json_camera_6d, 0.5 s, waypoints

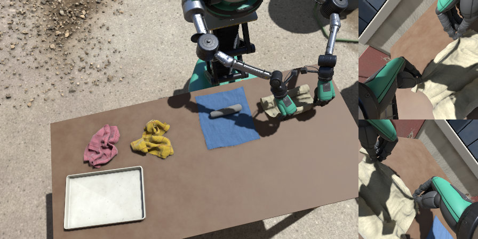R 503 -26 1394, 6 42 90, 60 71 -37, 0, tips 16 48 123, 24 54 126, 3 46 125, -13 47 121, -28 49 110. L 663 -84 1421, 7 40 91, -11 -90 41, 0, tips 15 -43 125, 18 -56 126, 2 -48 126, -12 -47 122, -27 -49 109. Base. Camera 2154, -7 -42 -91
{"right": {"position": [0.503, -0.026, 1.394], "rotation": [0.800, -0.563, 0.207, 0.597, 0.711, -0.373], "gripper": 0.000, "thumb": [0.016, 0.048, 0.123], "index": [0.024, 0.054, 0.126], "middle": [0.003, 0.046, 0.125], "ring": [-0.013, 0.047, 0.121], "little": [-0.028, 0.049, 0.110]}, "left": {"position": [0.663, -0.084, 1.421], "rotation": [-0.991, 0.132, 0.018, -0.113, -0.905, 0.411], "gripper": 0.000, "thumb": [0.015, -0.043, 0.125], "index": [0.018, -0.056, 0.126], "middle": [0.002, -0.048, 0.126], "ring": [-0.012, -0.047, 0.122], "little": [-0.027, -0.049, 0.109]}, "base": [0.000, 0.000, 0.000]}

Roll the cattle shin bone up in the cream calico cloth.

{"right": {"position": [0.494, -0.060, 1.380], "rotation": [0.799, -0.564, 0.206, 0.598, 0.711, -0.370], "gripper": 0.000, "thumb": [0.019, 0.072, 0.110], "index": [0.019, 0.035, 0.118], "middle": [0.005, 0.039, 0.120], "ring": [-0.013, 0.047, 0.121], "little": [-0.028, 0.049, 0.110]}, "left": {"position": [0.654, -0.113, 1.410], "rotation": [-0.991, 0.131, 0.018, -0.112, -0.906, 0.409], "gripper": 0.000, "thumb": [0.019, -0.076, 0.109], "index": [0.019, -0.036, 0.118], "middle": [0.005, -0.039, 0.121], "ring": [-0.012, -0.047, 0.122], "little": [-0.027, -0.049, 0.109]}, "base": [0.000, 0.000, 0.000]}
